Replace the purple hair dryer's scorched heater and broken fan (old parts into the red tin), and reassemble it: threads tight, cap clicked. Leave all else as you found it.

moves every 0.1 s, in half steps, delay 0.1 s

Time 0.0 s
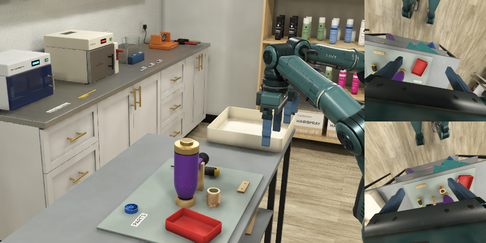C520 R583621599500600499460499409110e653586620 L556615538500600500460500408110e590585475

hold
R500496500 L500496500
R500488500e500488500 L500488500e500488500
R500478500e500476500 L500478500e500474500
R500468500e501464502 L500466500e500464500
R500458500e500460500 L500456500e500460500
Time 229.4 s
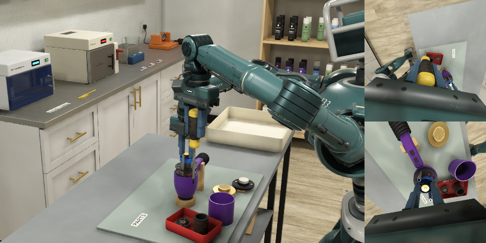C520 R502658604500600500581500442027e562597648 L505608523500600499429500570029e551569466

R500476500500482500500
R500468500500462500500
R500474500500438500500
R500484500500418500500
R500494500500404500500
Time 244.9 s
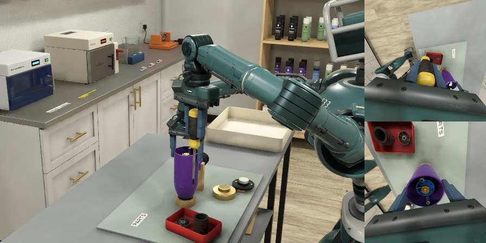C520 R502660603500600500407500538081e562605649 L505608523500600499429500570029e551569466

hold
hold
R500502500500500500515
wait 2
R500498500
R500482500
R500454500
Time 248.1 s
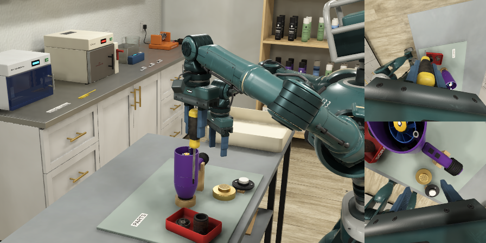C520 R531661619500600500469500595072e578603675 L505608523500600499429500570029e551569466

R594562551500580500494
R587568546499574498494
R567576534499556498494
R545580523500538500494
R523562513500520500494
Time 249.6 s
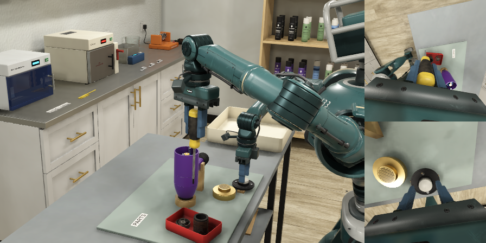C520 R555693633500600500537500593052e599617690 L505608523500600499429500570029e551569466

R501522502
R500512500
hold
hold
R500504500500500500460
R500504500500500500460
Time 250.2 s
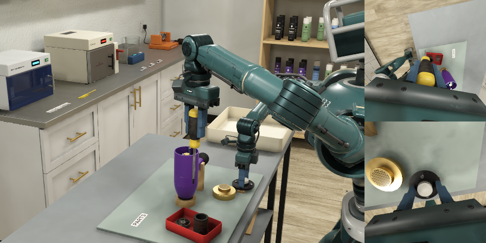C520 R555696633500600500536500593052e599619690 L505608523500600499429500570029e551569466

R500504500500500500460
R500504500500500500460
R500504500500500500490
R500504500500500500490
R501504502500500500490
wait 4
R501474502
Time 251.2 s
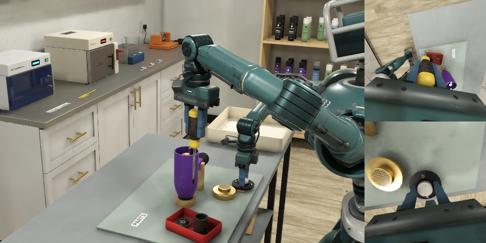C520 R555696633500600500536500593042e599619690 L505608523500600499429500570029e551569466

R501442502
R500408500
R500386500e507446508
R497376499502498499500e500440504
R490378494501492497500e494444497 Le502498499
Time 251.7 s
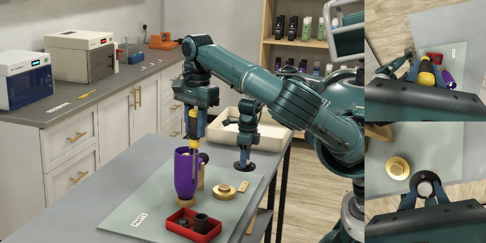C520 R555675633500600500536500593042e601611692 L505608523500600499429500570029e551569466

R470392482499474498500
R444408469500452500500
R418436454502432499500
R401462445502418499500
R392480441500410500500
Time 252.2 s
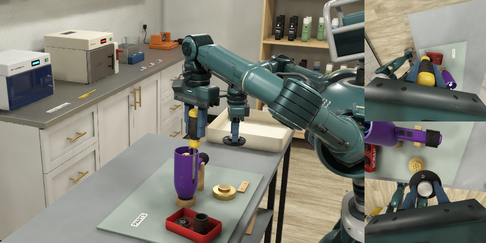C520 R541650625501600500495500600042e590599685 L505608523500600499429500570029e551569466

R390486442498408501500
R392488441498408501500
R393488442501412502500
R404490450501422502500
R422494458499434503500
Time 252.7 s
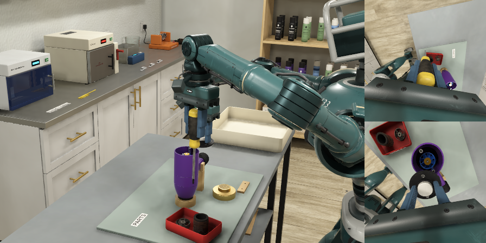C520 R512646609502600500422501562042e568598661 L505608523500600499429500570029e551569466

R449504473499456503500
R473514488501478502500
R487516498501492502500
R496512500
hold
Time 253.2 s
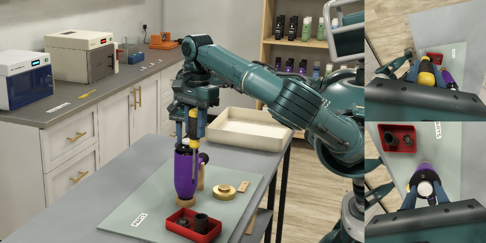C520 R502647604500600500407500537042e562599648 L505608523500600499429500570029e551569466

hold
hold
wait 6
R500506500500496500500
R499512498500492500500
R499512498500494500500
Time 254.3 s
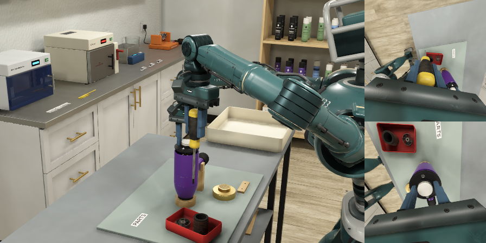C520 R502649604500600500407500536042e562600648 L505608523500600499429500570029e551569466

R500506500
R500502500
R500502500
hold
hold
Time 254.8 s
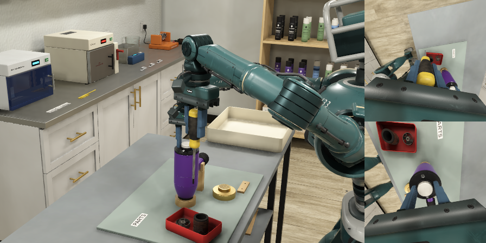C520 R502650603500600500406500534042e562601648 L505608523500600499429500570029e551569466

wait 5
R500502500498502501500
R501504502498504501500
hold
R500504500500502500500
R500500500502504499500
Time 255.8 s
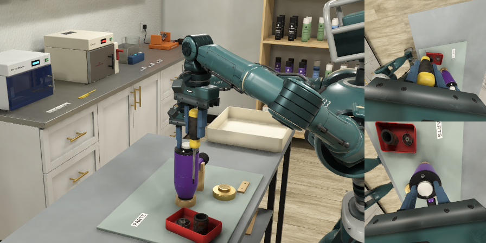C520 R502651604500600500407500536042e562601649 L505608523500600499429500570029e551569466

hold
R500498500500498500500
R501500502500492500500
R501500502500498500500
R501500502500506500500
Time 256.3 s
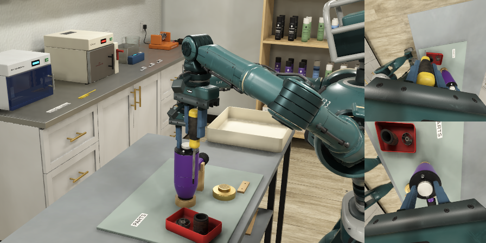C520 R502651604500600500406500535042e562601648 L505608523500600499429500570029e551569466

R501500502500502500500
R501500502500494500500
R501500502500496500500
R501502502500502500500
hold
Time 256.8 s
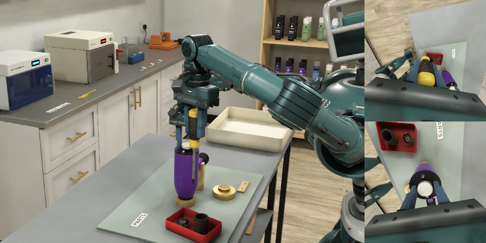C520 R502651604500600500406500535042e562601649 L505608523500600499429500570029e551569466

hold
hold
R500504500
R499506498
R499506498
hold
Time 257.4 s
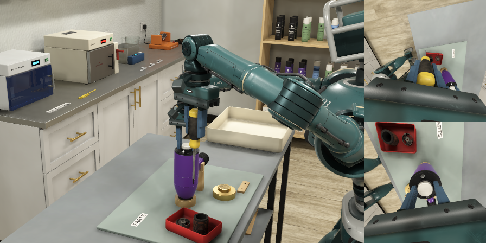C520 R502652604500600499407500536042e562601649 L505608523500600499429500570029e551569466

hold
R500504500
R500502500503500501510
R500502500503500501504
R500502500500500500500 L498500505
L498498529500498500500
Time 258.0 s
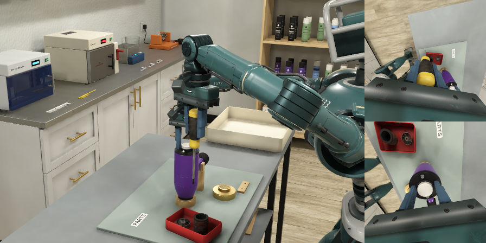C520 R502652604500600500407500536046e562601648 L505608523500600499429500570029e551569466

R500496500 L498496558500494500500
R500474500 L495494591500492500500
R500452504 L492494614500490500500
R510448522 L490494624500490500500
R521456546500500500503 L490494627501490502500
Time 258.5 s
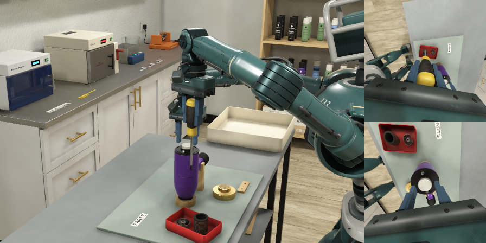C520 R502645604500600500407500536046e562599648 L503607545500600499424501565029e545563481

R534468575 L492494627501490502500
R544478597500502500504 L491494626500488500500
R547480607 L491492626502488499500e492496627
R548480608 L490494624501490502500
R550482607e565492574 L491500612501492502500
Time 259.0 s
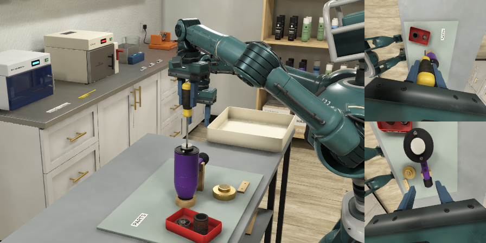C520 R513637628500600500407500537051e573595667 L501606580501600499418501557029e539560513

R550482607502500499504 L493506595500492500500
R547480607 L496516559
R546482605499502498500 L497524524501498502500
R544486592 L497518504
R535490577 L497510499
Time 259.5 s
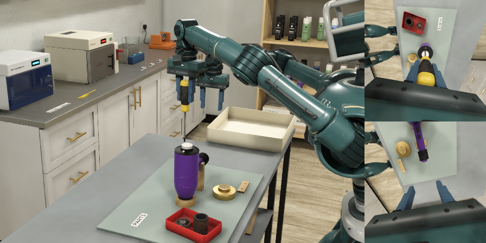C520 R526632657500600500407500538055e591595685 L500610598500600499415501553029e540565536

R522502549
R511512524
R502514508
hold
R500504500
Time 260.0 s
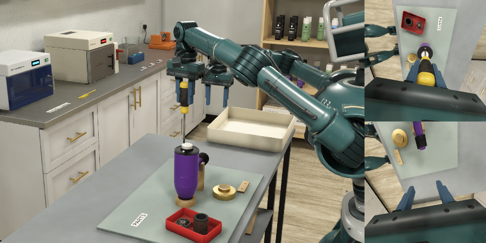C520 R530634667500600500407500537055e599596690 L499610598500600499415501553029e540566535

hold
R500502500
L500500500
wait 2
L501522497502494499500
L500542496502490499500
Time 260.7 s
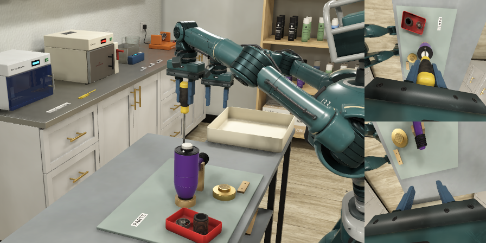C520 R530634667500600500407500538055e599597690 L499610598500600499415501553029e540566535

L498538496500492500500
L497524499500504500500
L500512500500546500500
L500508500500588500500
L500508500500608500500
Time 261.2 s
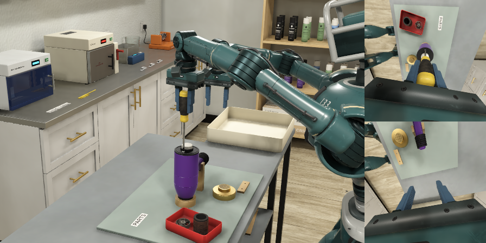C520 R530634667500600500407500538055e599597690 L499617597500600500421500561029e537568532

L500508500499612498500
L500508500500612500500
L499508498500612500500
L497508499499612498500
L497508499499610498500e495510498
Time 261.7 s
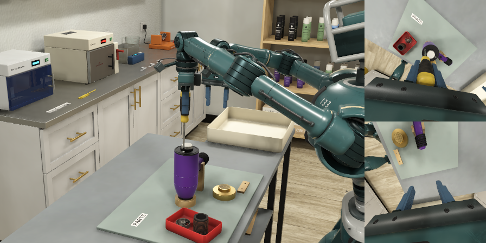C520 R530634667500600500407500538055e599597690 L500617597499600499511501599029e535571531

L498508501500610500500
L498508501500612500500
L497508499499612498500
L497508499501612497500
L497508499502612499500
